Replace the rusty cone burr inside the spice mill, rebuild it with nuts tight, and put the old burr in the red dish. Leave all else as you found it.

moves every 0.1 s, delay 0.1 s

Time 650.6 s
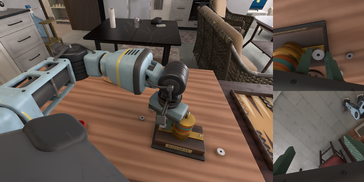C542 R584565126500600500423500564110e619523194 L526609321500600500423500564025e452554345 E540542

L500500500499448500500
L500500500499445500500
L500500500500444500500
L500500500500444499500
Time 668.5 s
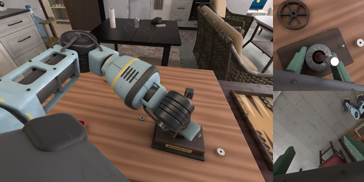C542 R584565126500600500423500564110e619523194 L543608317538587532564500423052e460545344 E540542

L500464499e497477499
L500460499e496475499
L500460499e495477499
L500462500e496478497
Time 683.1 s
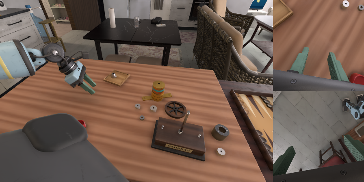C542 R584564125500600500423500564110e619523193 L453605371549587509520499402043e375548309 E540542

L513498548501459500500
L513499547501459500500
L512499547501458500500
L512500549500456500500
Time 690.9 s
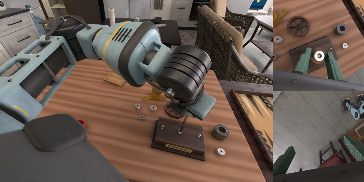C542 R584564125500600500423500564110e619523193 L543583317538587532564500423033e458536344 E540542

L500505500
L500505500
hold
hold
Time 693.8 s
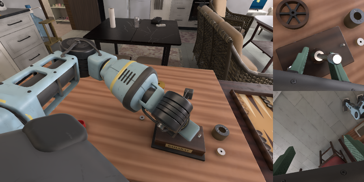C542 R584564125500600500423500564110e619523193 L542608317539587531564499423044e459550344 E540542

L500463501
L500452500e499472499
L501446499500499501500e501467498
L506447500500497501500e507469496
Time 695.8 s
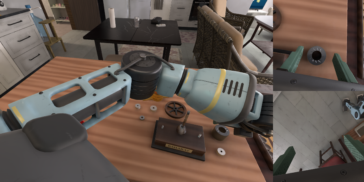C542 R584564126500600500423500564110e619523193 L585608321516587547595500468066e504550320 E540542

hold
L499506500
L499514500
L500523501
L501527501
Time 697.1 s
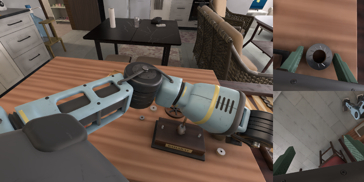C542 R584564125500600500423500564110e619523193 L585621321516587547595500468061e504557319 E540542

L500500500500500500490
L500500500500500500490
L500500500500500500490
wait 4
L500493500
L499484500
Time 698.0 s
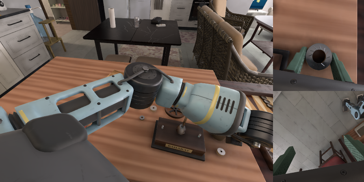C542 R584564126500600500423500564110e619523193 L585621321515587547595500469052e504557319 E540542

L495469500501502500500e495479508
L489458498500505500500e487472515
L480453498500508500500
L473454497500510500500
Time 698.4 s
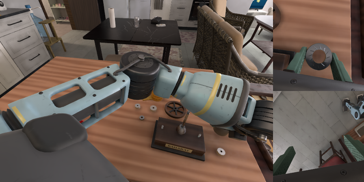C542 R584564125500600500423500564110e619523193 L582609321517587547594500465052e501549322 E540542

L468457497500511500500
L465460496500513500500
L463462496500514500500
L462463496500514500500
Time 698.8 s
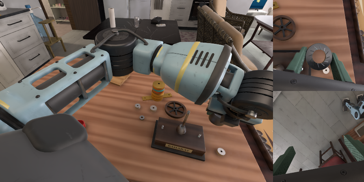C542 R584564125500600500423500564110e619523193 L569591320525587543587500450052e487539333 E540542

L461464496500515500500e457480517
L460467495501515500500e455481513
L462475495500514500500
L468486496500512501500
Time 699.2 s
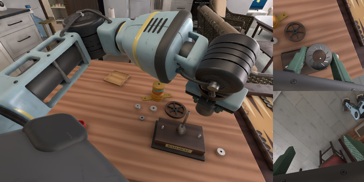C542 R584564125500600500423500564110e619523193 L553576318534586537574500433052e469531340 E540542

L480497498500508501500
L490507499500504500500
L497507500
hold
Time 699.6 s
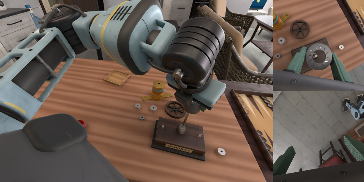C542 R584564125500600500423500564110e619522193 L543573317538587532565500424052e458530343 E540542

hold
L500506500
L501515500
L500525500
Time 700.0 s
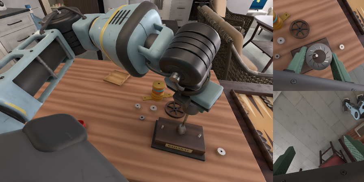C542 R584564125500600500423500564110e619523193 L543575317538587532565500424052e458532343 E540542

L500533500
L500537500e501518502
L500538500e502518501
L499537500e501519501
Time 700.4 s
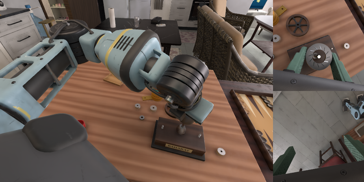C542 R584564125500600500423500564110e619523193 L543589317538587532565500424052e459539344 E540542

L499536500e502520500
L500528500e501515500
L500521500
L500514500
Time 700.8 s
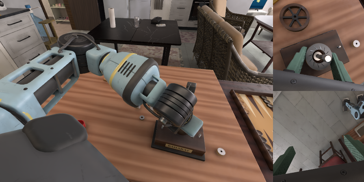C542 R584564125500600500423500564110e619523193 L543604317538587532565500424052e459547344 E540542

L499510500
L499505500
hold
L499503500500500501500
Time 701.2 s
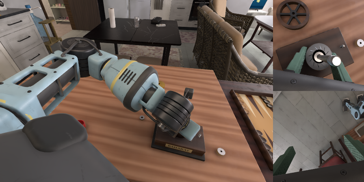C542 R584564125500600500423500564110e619523193 L543608317539586532565499424052e459550344 E540542

hold
L500499500500500500500
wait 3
L500500500500500500514
hold
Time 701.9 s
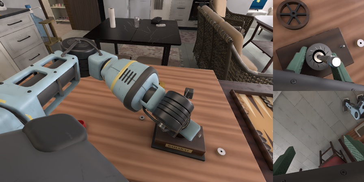C542 R584564125500600500423500564110e619523193 L543608317539586532565500424052e459550344 E540542

hold
hold
hold
L499496500
L499490499500500501500
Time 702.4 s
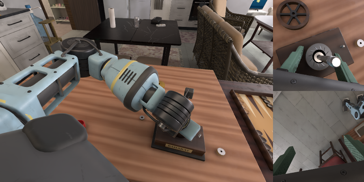C542 R584564125500600500423500564110e619523193 L543608317539587532565500424066e459550344 E540542

L500477499
L500463499
L499454501e496473500
L499450504500498500500e496471499
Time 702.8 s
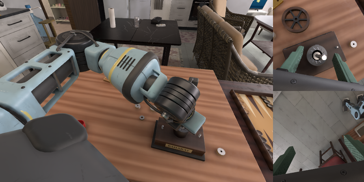C542 R584564125500600500423500564110e619523193 L543596317538587532564500424066e459545344 E540542

L497452512500494500500e495473498
L495457522500489500500e493476497
L492471535500483500500
L490486545500478500500
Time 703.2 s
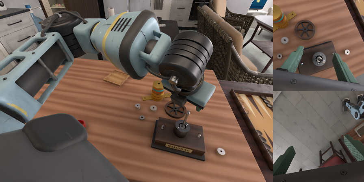C542 R584564126500600500423500564110e619523193 L541577324534587537573500432066e457533344 E540542

L488502550500475500500
L487511551500475500514
L487516550500475500500
L488517549500475500500e500506501
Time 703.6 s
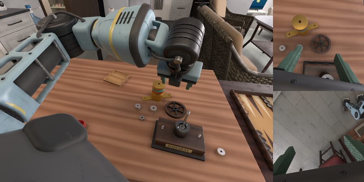C542 R584564126500600500423500564110e619523193 L536578346518587546593500463079e453534344 E540542

L488518548500475500500
L488519547500476500500
L489522543501478500500
L490523538501480500500
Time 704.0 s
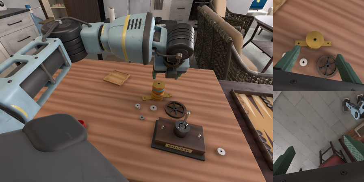C542 R584564125500600500423500564110e619523193 L531586366500587549600500499080e453537344 E540542

L493520527500486500500
L497515514500493500500
L499509505501497500500
hold
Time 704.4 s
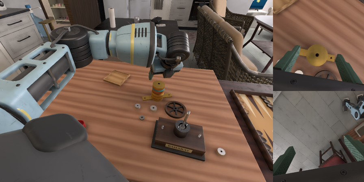C542 R584564125500600500423500564110e619523193 L529594376491587549599501517080e456542344 E540542

L500500500
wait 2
L500505500500501500500
L500512499500502500500
L500526499
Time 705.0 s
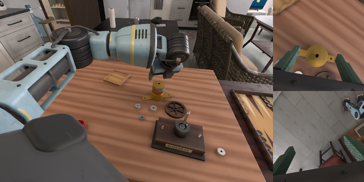C542 R584564125500600500423500564110e619523193 L529595376491586550599500517080e456543344 E540542

L500537500
L500541501e502516499
L501539500e503514499
L501529500
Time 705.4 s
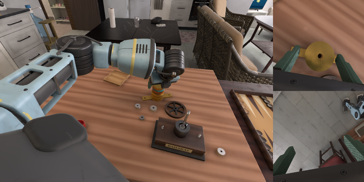C542 R584564126500600500423500564110e619523193 L529609376492587549599501515080e457549344 E540542

L499520500
L500507501500501499500
hold
hold
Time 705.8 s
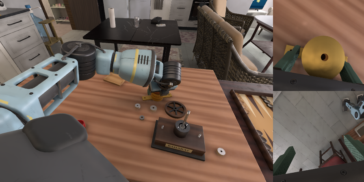C542 R584564125500600500423500564110e619523193 L529618376492587549599500515080e458553344 E540542

L500500499500500500460
L500500499500500500460
L500500500500500500460
L500500500500500500460
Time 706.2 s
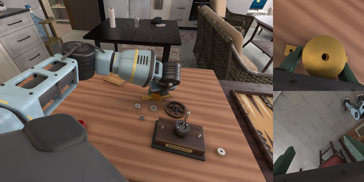C542 R584564125500600500423500564110e619523193 L529618376493587549599500515063e457553344 E540542

L500500500500500500490
L500500500500500500490
L500500500500500500490
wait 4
L500493500
L500484499
L503470491500502500500
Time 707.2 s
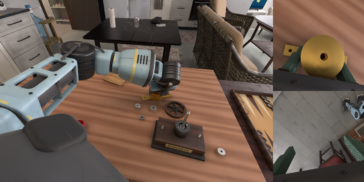C542 R584564125500600500423500564110e619523193 L528617376493587549599500515063e457552344 E540542

L505460480500504500500
L507457470501506500500
L509460464501507500500
L510463461500508500500e503481499
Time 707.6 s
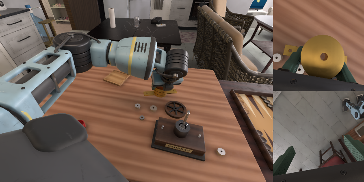C542 R584564125500600500423500564110e619523193 L531601366496587550600500508063e456546345 E540542

L510464459500509500500e506481498
L510466457500510500500e509482497
L510466456500509500500e512482496
L510467457500509500500e514481495
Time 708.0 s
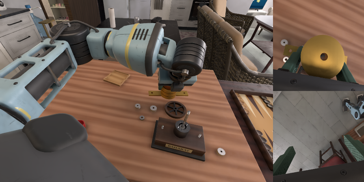C542 R584564125500600500423500564110e619523193 L535587349503587550600500494063e458539344 E540542

Re500500500 L511466457500509500500e515478493
L511468456500510500500e517470490
L510470455501510500500e518469488
L510477458501509500500e516469487
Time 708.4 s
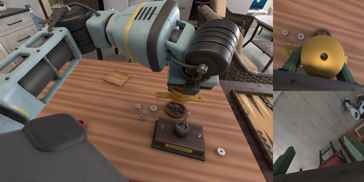C542 R584564125500600500423501564110e619523193 L539574330510587549598500480063e464529341 E540542

L508487464500507500500e514475488
L505499477500505500500e510489493
L503507489e507501498
L501507497e503503500
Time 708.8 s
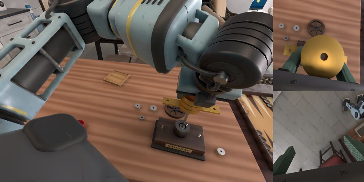C542 R584564125500600500423500564110e619522193 L542570318514587548596500471063e471520336 E540542

hold
hold
hold
L499502500
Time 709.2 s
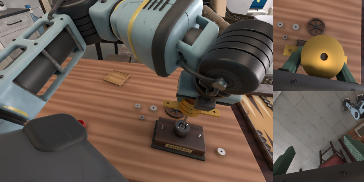C542 R584564125500600500423500564110e619523193 L542572317514587548596500471063e471520336 E540542

L498508500
L498520500
L499530500
L500536500
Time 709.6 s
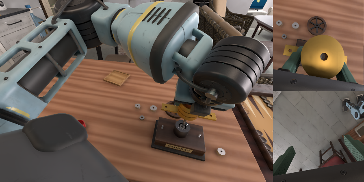C542 R584564125500600500423500564110e619522193 L541578317514587548596500471063e472523337 E540542

L500535500e504516503
L500526499
L500515499
L500506498
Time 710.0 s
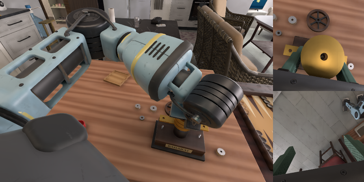C542 R584564126500600500423500564110e619523193 L541593318514587548596500471063e473531338 E540542

hold
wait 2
L500499500
L502500499
L502502499
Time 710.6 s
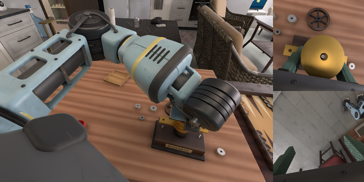C542 R584564126500600500423500564110e619523193 L541594317514587548596500471063e474532338 E540542

L501503499500501499500
L500504499
L499504500500500500500
L500504499
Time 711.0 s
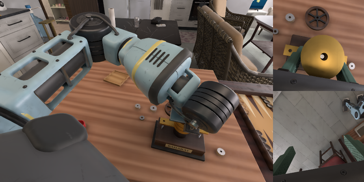C542 R584564126500600500423500564110e619523193 L542596317515587548596499470063e474533339 E540542

L500503499
L500503499
L500504499
L500505499
